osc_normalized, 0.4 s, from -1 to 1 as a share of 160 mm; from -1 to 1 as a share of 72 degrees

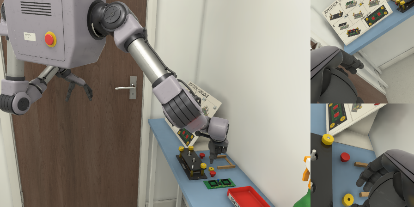R 336 -532 871, -2 0 -100, 100 6 -2, 30, tips 15 25 124, 23 70 126, 5 69 125, -11 40 66, -27 38 59. L 320 189 1019, 0 -1 -100, -70 72 0, 96, tips 15 12 123, 26 -105 124, 5 -106 125, -16 -106 122, -40 -102 103. Base. Camera -721 -684 1484, 87 37 -34, 41 -91 6

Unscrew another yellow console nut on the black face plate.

[-0.052, 0.027, 0.073, -0.003, -0.007, -0.406, 0.37, 0.000, 0.000, 0.000, 0.000, 0.000, 0.000, 0.000, 0.000, 0.000, 0.000, 0.000, 0.000, 0.000, 0.000, 0.000, 0.000, 0.000, 0.000, 0.000, 0.000, 0.000, -1.00, 0.000, 0.000, 0.000, 0.000, 0.000, 0.000, 0.000, 0.000, 0.000, 0.000, 0.000, 0.000, 0.000, 0.000, 0.000, 0.000, 0.000, 0.000]
